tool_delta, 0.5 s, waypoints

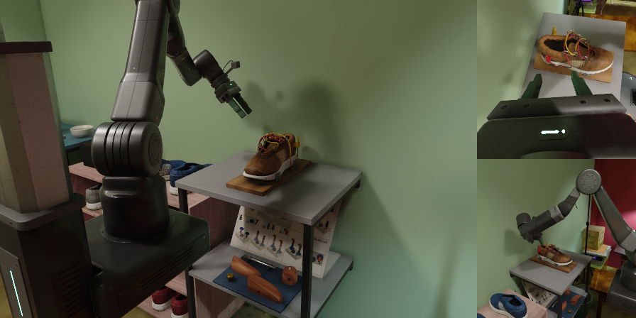R 18 252 1280, 62 76 -21, -33 0 -94, 60. Base. Camera 1253, -1 32 95, 100 3 0

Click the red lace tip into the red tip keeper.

R501502491498489502500 B500500500
